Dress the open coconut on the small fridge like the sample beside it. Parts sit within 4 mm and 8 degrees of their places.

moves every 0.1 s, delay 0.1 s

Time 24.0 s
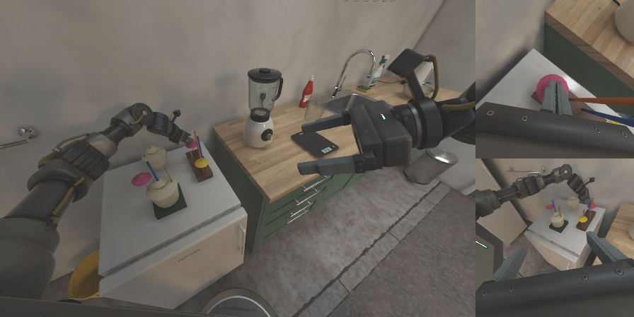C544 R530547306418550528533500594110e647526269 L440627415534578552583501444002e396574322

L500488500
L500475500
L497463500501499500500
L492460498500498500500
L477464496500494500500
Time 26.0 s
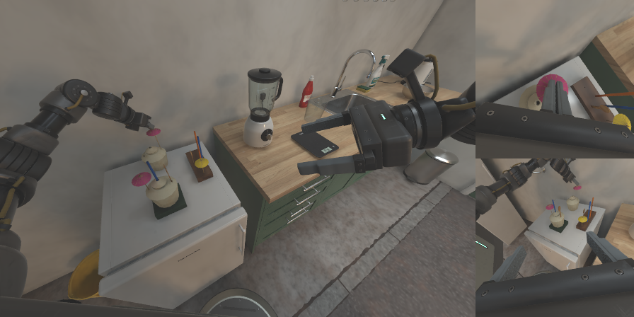C544 R530547306418550528533500594110e647526269 L400603409514577562597500477002e374563309

L500502501
L500504500
L500504500
L500505500
L500505500
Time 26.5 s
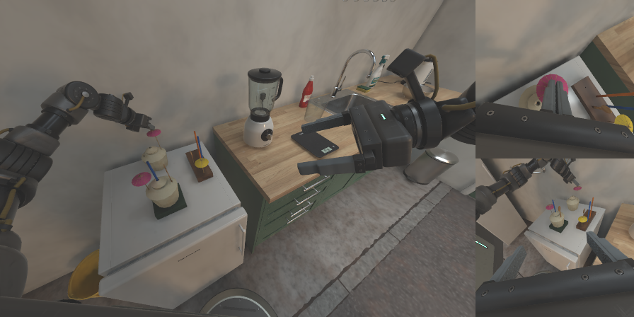C544 R530547306418550528533500594110e647526269 L400604409515577562597500477002e374564309

L500506500
L500505500
L500505499
L500505499
L500505500
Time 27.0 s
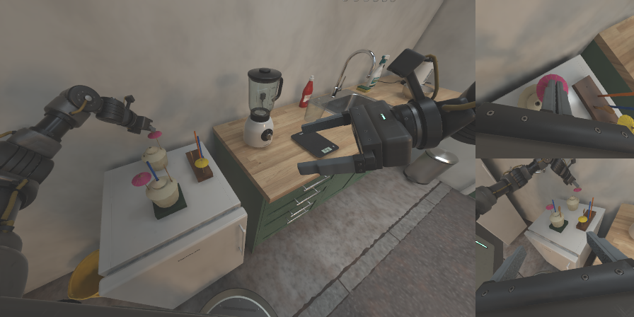C544 R530547306418550528533500594110e647526269 L400607409515577562597500477002e373565309

L500505500
L500505500
L500505500
L500506500
L500506500
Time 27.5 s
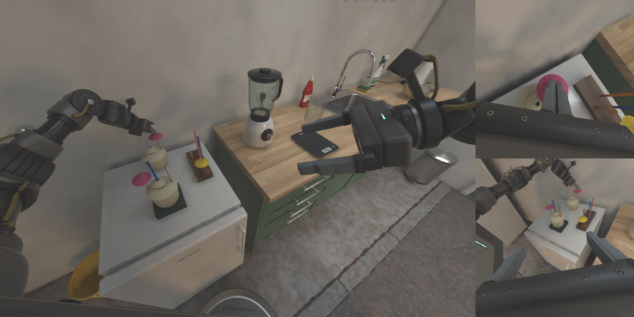C544 R530547306418550528533500594110e647526269 L400610409515577562597500477002e373567309

L500505500
L500505500
L500505500
L500504500
L500503500
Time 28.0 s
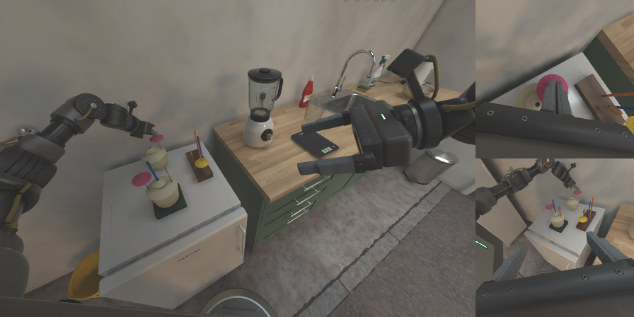C544 R530547306418550528533500594110e647526269 L400613409515577562597500477002e373568308

hold
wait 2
L500500499500500500514
hold
L500500500
hold
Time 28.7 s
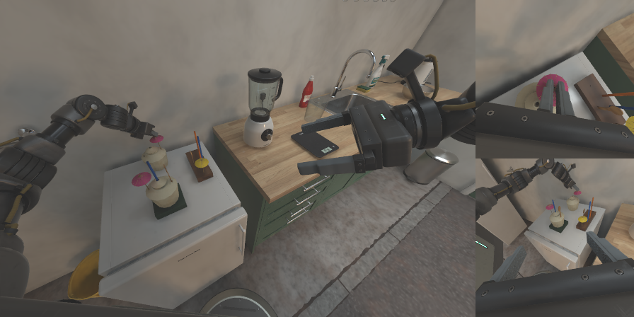C544 R530547306418550528533500594110e647526269 L400613409515577562597500477016e373569308

L500494498
L500484494
L508477491499499500500e499494500
L524477487498497500500
L538481485497496501504
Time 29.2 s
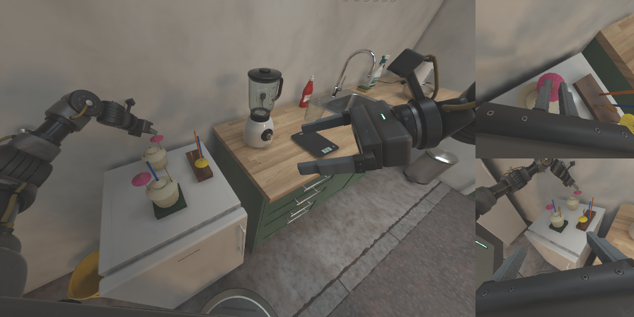C544 R530547306418550528533500594110e647526269 L402607406514577562598500478016e374566309

L546486486497496501500e515486515
L548490487496496501504e517477517
L547491486496495500500e518472517
L547491486496495500500e521469518
Re500500501 L547491485496495500500e525466518
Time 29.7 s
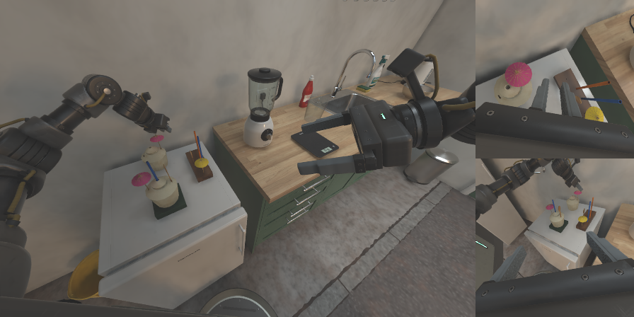C544 R530547306418550528533501594110e646525269 L425600399508581558599500486022e382555316

L548490486496495501505e530464517
Re500499499 L548491486496495501500e534463517
L545494488496496500500e535466515
L541499490497496500500e533471512
L528508494498497500500e527481509
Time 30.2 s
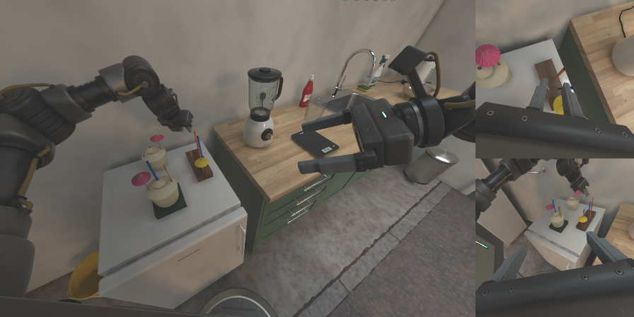C544 R530547306418550529533500594110e646525269 L449597392503584553600500494027e398538324

L515512500e517488505
L505511502e507495502
L500506501499500500500
hold
hold
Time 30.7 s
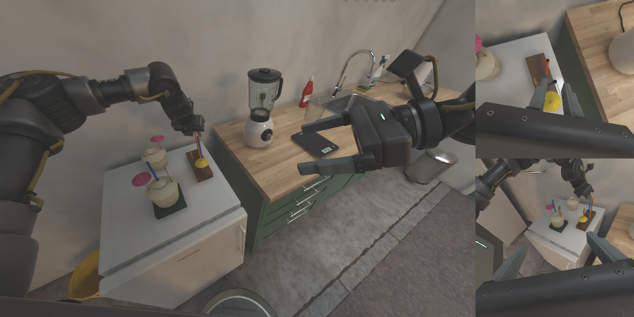C544 R530548306418550528533500594110e647525269 L455601392502586552600500496027e403535325

hold
hold
L500509503
L501517505501500499500
L501523506
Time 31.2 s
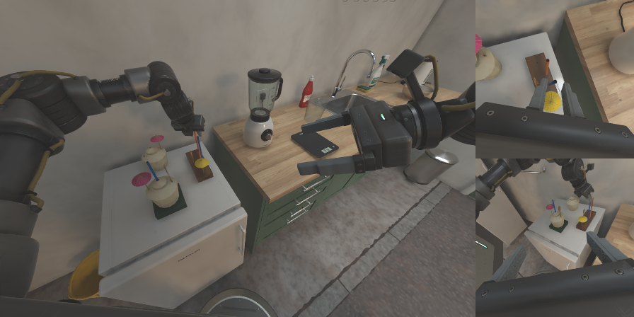C544 R530547306418550529533500594110e647526269 L455603392502585552600500496027e403537326

L500523506
L500520506
L500515504
L500507501
L500502500
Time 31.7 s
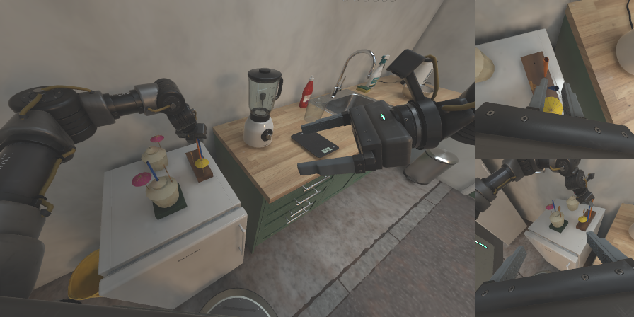C544 R530548306418550528533500594110e647525269 L456613395502585552600500496027e404543327

hold
L500500500500500500481
hold
hold
hold
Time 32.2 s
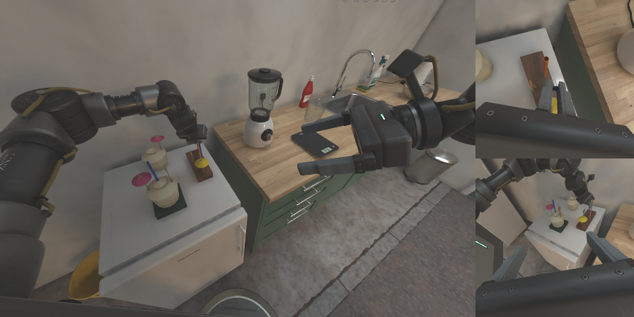C544 R530548306418550528533500594110e647525269 L456613395502585552600500496007e404543327

hold
hold
L500486500
L500472500
L500459500e501473496
L499455499e503463494
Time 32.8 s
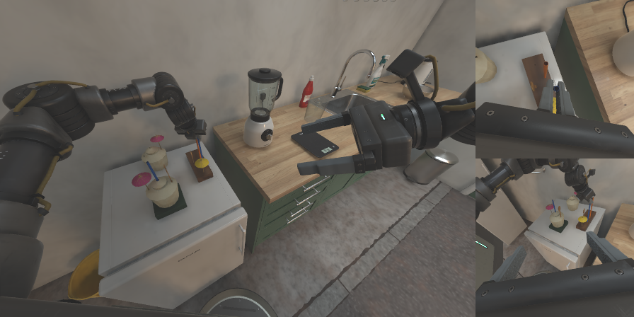C544 R530548306418550528533500594110e647525269 L456603395502585553600499496007e404537326

L496451500e502460491
L492450501e501458488
L484451502500499500500e498461486
L477453503500498500500e494463483
L466459503500497500500e488470482
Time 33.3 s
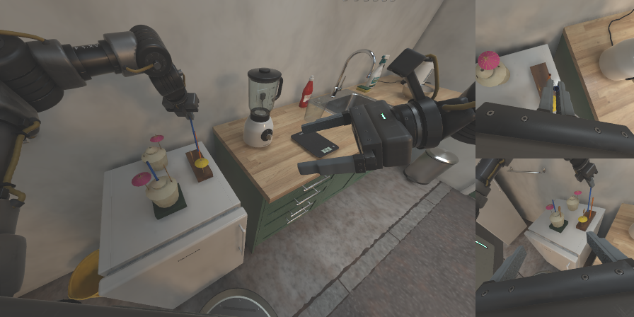C544 R530547306418550528533500594110e646525269 L450578396502585553600500497007e403517320

L457464504500497500500e484474480
L450475505500497500500e480483482
L445483506500497500500
L443491506500497500500
L442496506500497500500
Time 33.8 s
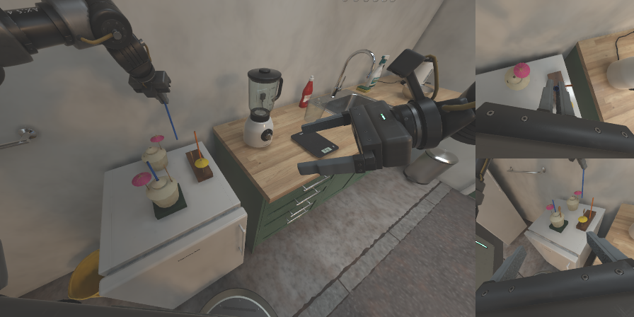C544 R530547306418550529533500594110e647526269 L424566399499585553600499503007e392510311

L442500507500497501500
L443502506500496501500
L448508505500497500500
L454515505500497500500
L468524504
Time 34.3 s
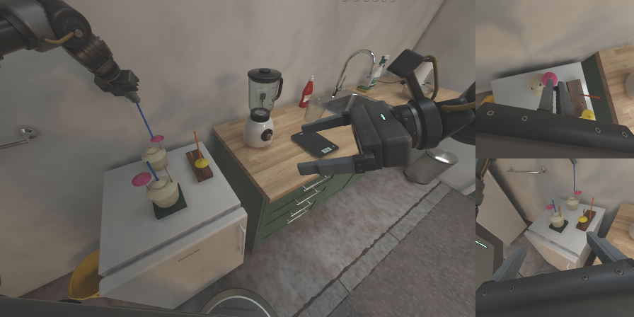C544 R530547306418550529533500594110e647526269 L396569402496585552600499508007e382515307

L481529502
L492527501
L498521500
L501511499
hold
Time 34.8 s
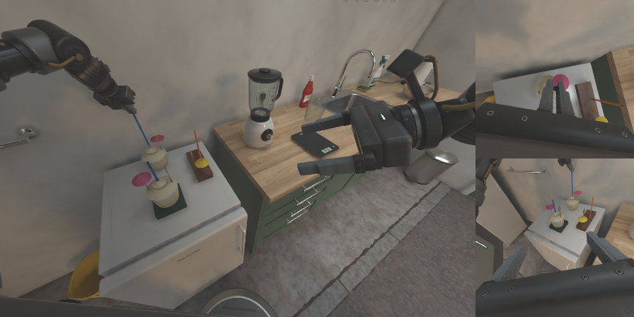C544 R530547306418550528533500594110e647525269 L391581402496585552600500509007e378521307

hold
hold
L500503501
L500507501
L500510500
L500512500
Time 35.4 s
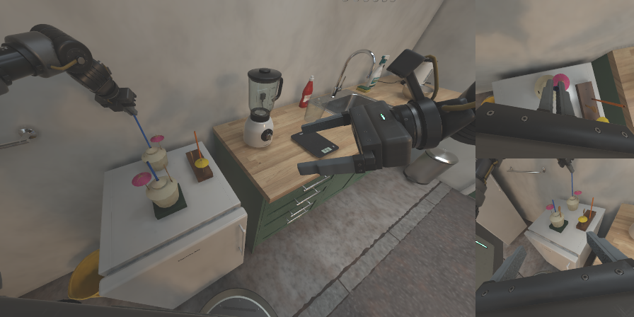C544 R530547306418550528533500594110e647525269 L391583403496585552600500509007e378523308

L500520500
L500528500
L500534500
L500535500
L500536499
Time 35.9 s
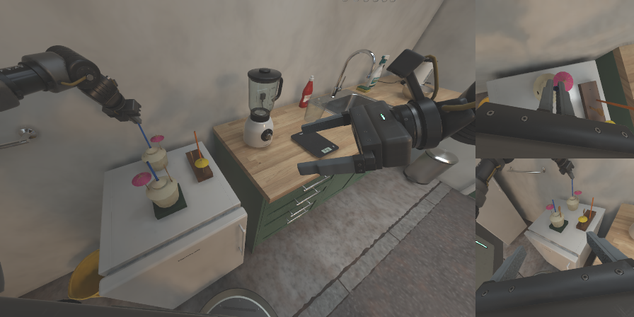C544 R530547306418550528533500594110e647525269 L391596403495585552600500509007e376530309

L500535499
L500529500
L500520500
L500510500
hold
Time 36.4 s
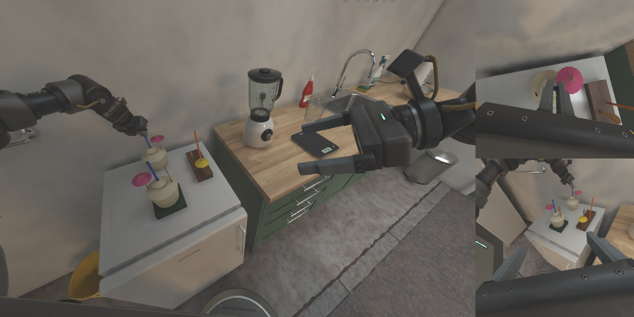C544 R530547306418550528533500594110e647525269 L391610402496585552600500509007e375537310

hold
hold
L500500500
L500500500500500500514
hold
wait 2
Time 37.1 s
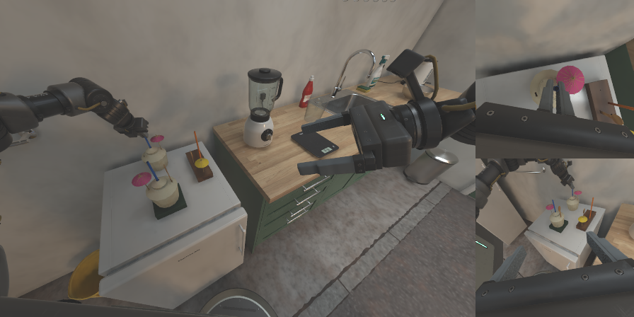C544 R530547306418550528533500594110e647525269 L391611403496585552600500509018e375537310

hold
hold
L500494498
L501482495e497488494
L506473491500499500500e497482492
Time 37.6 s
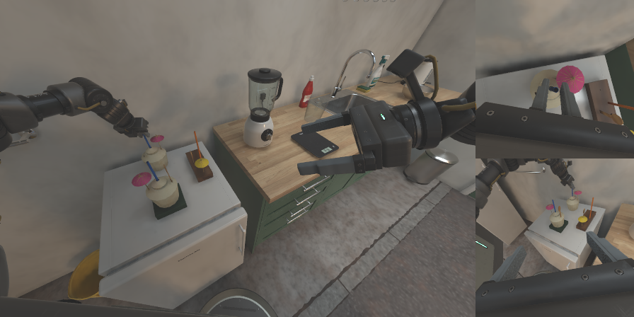C544 R530547306418550528533500594110e647525269 L391609402496585552600500509021e375535309

L516470487500496500500e500481494
L529481486500494500500e507486502
L541499489500491500500e517493512
L548514492499489500500
L550518493499489500500
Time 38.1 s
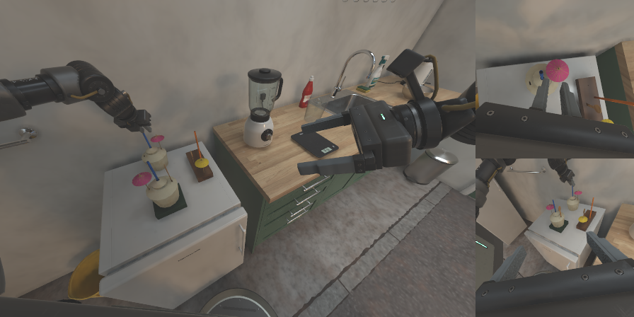C544 R530547306418550529533500594110e647525270 L405601396490585552598499519021e380530312

L550518493500489500500
L550518491500489500500
L550517491500489500500
L550517491499489500500e550502523
L547519492499490500500e553498520
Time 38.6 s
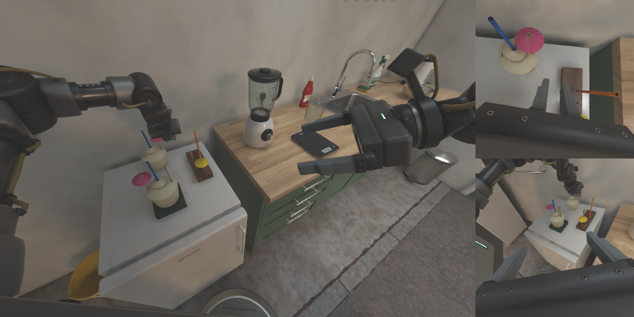C544 R530547306418550529533500594110e647525269 L431610392481585549593499538021e402532325

L540521495500491500500e549502516
L528522498500493500500
L512520501500496500500
L502514503
L498507502
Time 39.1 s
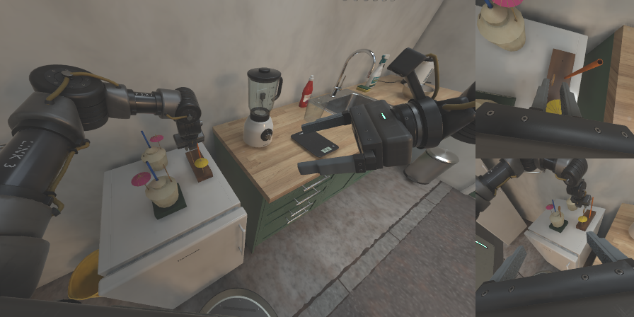C544 R530547306418550528533500594110e646525269 L445620391474585546587500549021e417536330

hold
hold
hold
hold
L499507502
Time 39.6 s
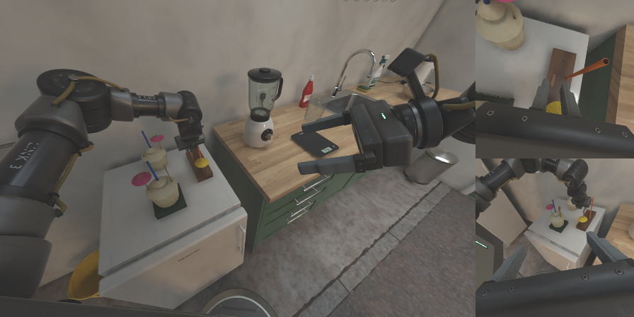C544 R530547306418550528533500594110e646525269 L445621391475585546587500549021e417536330

L497515505
L496520506
L497520507
L498517505
L498513503
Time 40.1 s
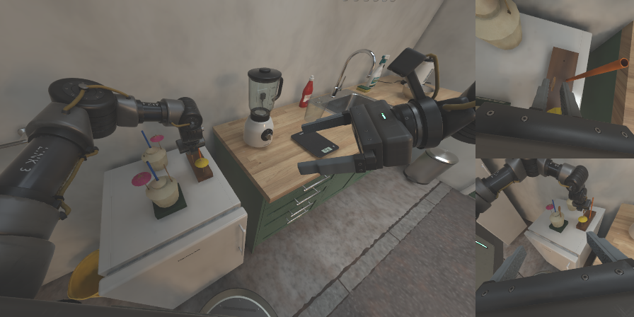C544 R530547306418550528533500594110e647525269 L444629394474585546587500549021e418543331

L498506502500501499500
hold
L500500500500500500500
hold
L500500500500500500479
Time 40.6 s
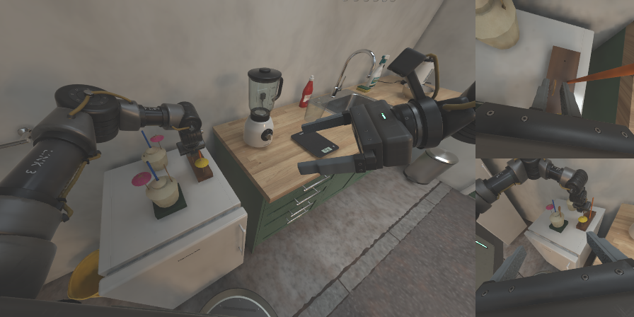C544 R530547306418550529533500594110e647525269 L444632394475585546587500548021e418544331

hold
hold
hold
hold
hold
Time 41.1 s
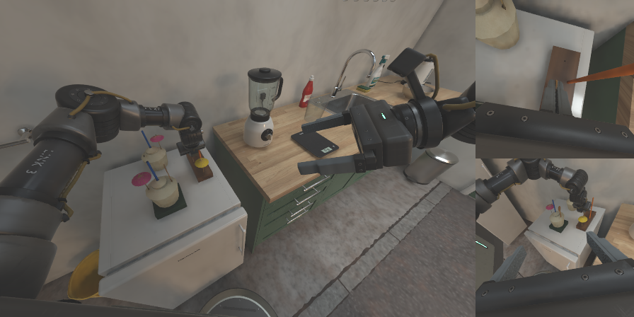C544 R530547306418550528533500594110e647525269 L443632394475585546588500548001e418544331

hold
hold
L501488500
L500475499
L496464498
L489461497500499500500
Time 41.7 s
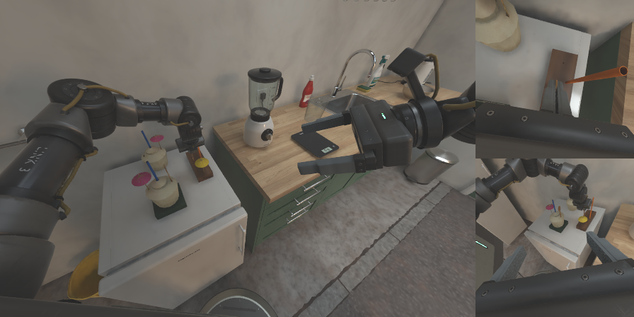C544 R530547306418550528533500594110e646525269 L443624394475585546588499548001e416538330

L474468493500498500500e477476490
L459481488499497500500
L450489486499496500500
L447491486500496500500
L447490488500496500500
